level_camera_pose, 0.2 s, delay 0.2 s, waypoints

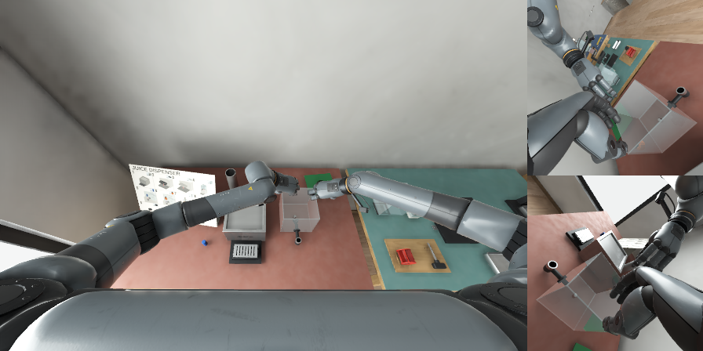R 243 697 378, 0 95 33, -100 0 1, 34, tips 17 21 124, 26 72 125, 6 72 124, -13 40 67. L 88 664 383, 0 94 33, -100 0 2, 34, tips 17 -21 124, 26 -72 125, 6 -72 125, -15 -72 121. Base. Head 0 55. Camera 938, 0 82 57, 100 0 0
R561674345500595533400500501034t500500500i500500500m500500500r500500500 L522666346500594533400500502034t500500500i500500500m500500500r500500500 B500500500 E500500

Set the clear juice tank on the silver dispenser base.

R561677345501594533400500501034 L522673346501594534400500504035 B499500500 E503499
